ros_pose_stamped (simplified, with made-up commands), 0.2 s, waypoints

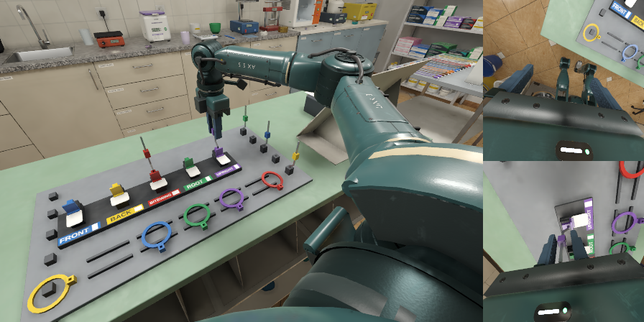R 540 -369 124, 0 0 -100, -98 18 0, 28. L 363 206 285, 0 0 -100, 0 -100 0, 110. Base. Head -43 40. Camera 92 -58 464, 56 -52 -64, -68 -73 0
right_pose: {position: {x: 0.5396, y: -0.3695, z: 0.1240}, orientation: {x: -0.641, y: 0.767, z: 0.000, w: 0.001}}
right_gripper: {position: 0.0278}
left_pose: {position: {x: 0.3626, y: 0.2056, z: 0.2847}, orientation: {x: 1.000, y: 0.001, z: 0.000, w: 0.000}}
left_gripper: {position: 0.1100}
base: {forward: 0.0000, left: 0.0000, turn_left: 0.000}
head: {pan: -0.752, tilt: 0.699}

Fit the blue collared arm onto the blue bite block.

right_pose: {position: {x: 0.5396, y: -0.3694, z: 0.1243}, orientation: {x: -0.641, y: 0.767, z: 0.000, w: 0.001}}
right_gripper: {position: 0.0299}
left_pose: {position: {x: 0.3625, y: 0.2056, z: 0.2848}, orientation: {x: 1.000, y: 0.001, z: 0.000, w: 0.000}}
base: {forward: 0.0000, left: -0.0001, turn_left: 0.000}
head: {pan: -0.749, tilt: 0.698}
